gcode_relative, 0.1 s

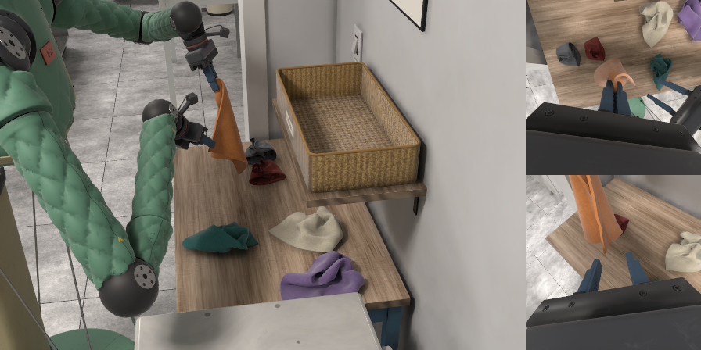R 500 49 1021, 49 54 -69, 78 -62 8, 44. L 550 183 1131, 32 -13 -94, -37 -93 1, 3. Base. Camera 495 -1550 1871, 9 85 -52, 99 -12 -3

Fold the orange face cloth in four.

T1 G91 G1 X1.1 Y2.6 Z0.7 A-0.2 B-0.2 C-0.8 S43.9
T2 G91 G1 X0.4 Y0.0 Z-0.4 A0.4 B0.0 C0.9 S2.9
